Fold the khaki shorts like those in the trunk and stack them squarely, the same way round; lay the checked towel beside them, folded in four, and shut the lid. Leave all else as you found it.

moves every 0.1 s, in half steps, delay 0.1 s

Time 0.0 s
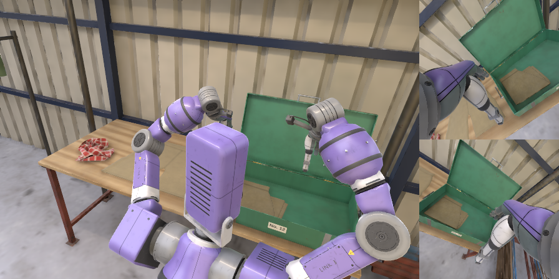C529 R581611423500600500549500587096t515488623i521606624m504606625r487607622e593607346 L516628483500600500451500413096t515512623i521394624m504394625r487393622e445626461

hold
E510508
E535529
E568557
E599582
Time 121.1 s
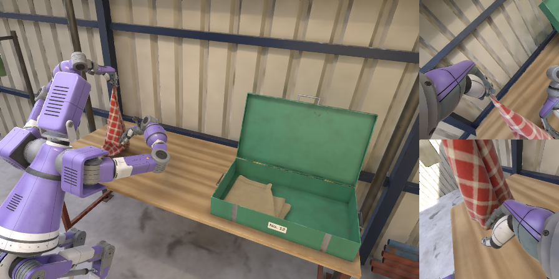C529 R378695584438567458457516589030t515524624i521570625m504570625r488571622e443680515 L371616603517594530433533434000t514443619i522453624m504451625r487453622e290628578

hold
hold
hold
hold
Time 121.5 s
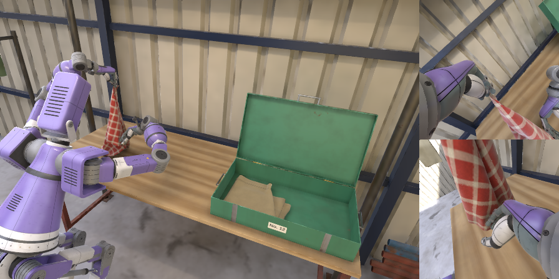C529 R378695584438567459457516589030t515524624i521570625m504570625r488571622e443680515 L371616603517594530433533434000t514443619i522453624m504451625r487453622e290628578

hold
hold
hold
hold
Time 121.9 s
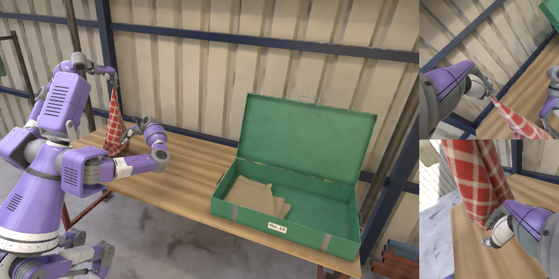C529 R378695584438567459457516589030t515524624i521570625m504570625r488571622e443680515 L371616603517594530433533434000t514443619i522453624m504451625r487453622e290628578

hold
hold
hold
hold
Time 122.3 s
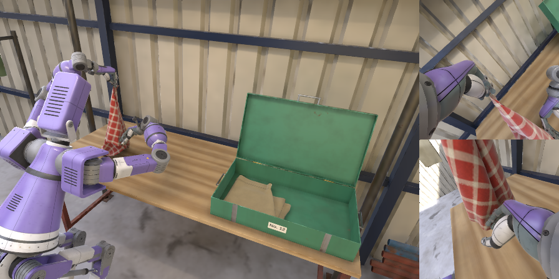C529 R378695584438567459457516589030t515524624i521570625m504570625r488571622e443680515 L371616603517594530433533434000t514443619i522453624m504451625r487453622e290628578

hold
hold
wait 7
R507490509 L500504500
R517478516 L499508498
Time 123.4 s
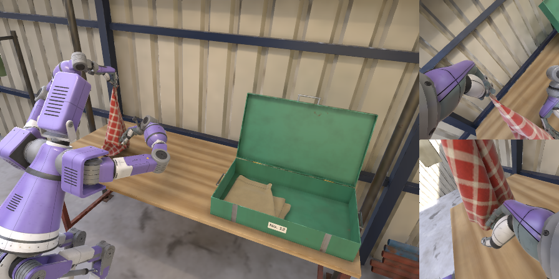C529 R378695584438567459457516589030t515524624i521570625m504570625r488571622e443680515 L371616603517594530433533434000t514443619i522453624m504451625r487453622e290628578

R531468521 L499516496
R542466517 L498522494
R552466508 L497528490
R556468499499502498500 L496532487
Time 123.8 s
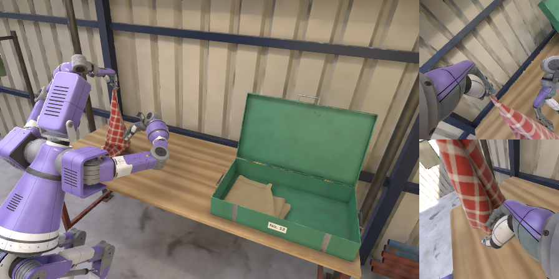C529 R384689588438567459457516589031t515524624i521570625m504570625r488571622e442676518 L371619603517594530433533434000t514443619i522453624m504451625r487453622e289630579

R551476490503508489500 L496532487
R545484483509512479500 L496528485
R546486477510512475500 L497528480
R548488472508512475500e530474459 L497530476
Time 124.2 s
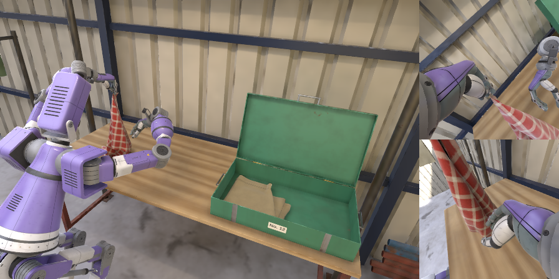C529 R395683586442573464463516592031t515524624i521570625m504570625r488571622e446672514 L370626600517594530433533434000t514443619i522453624m504451625r487453622e286633581

R554490471508512477500e532474450 L497532476
R556492468508512477500 L499532475
R557490468510512476500 L501530475
R556492468508512477500 L503528474
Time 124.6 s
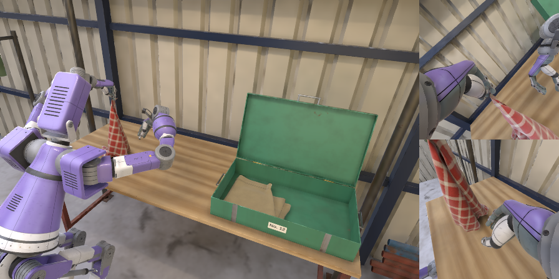C529 R409682579455586475477516596031t515524624i521570625m504570625r488571622e454666500 L370633594517594530433534434000t514443619i522453624m504451625r487453622e284637582

R554494469508512477500 L508526477
R553498467508512477500 L513524480497502503500
R553500465508512477500 L519520478493506506500e513496501
R551504461509512479500 L527520476490510509500
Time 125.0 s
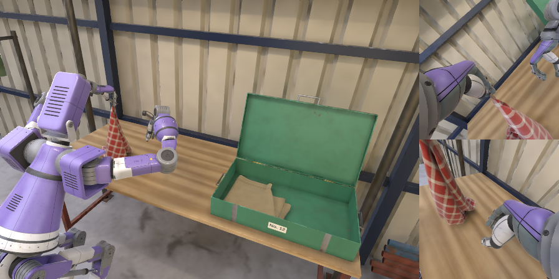C529 R420681573467593484487513598031t515524624i521570625m504570625r488571622e457665492 L371638589517594529433533434000t514443619i522453624m504451625r487453622e285638582

R547508458509510479500 L534518474490510509500
R544512457507510479500 L542518472489510507500
R542516455507510479500 L549514468491510507500
R539518454507510479500 L553512467492510508500
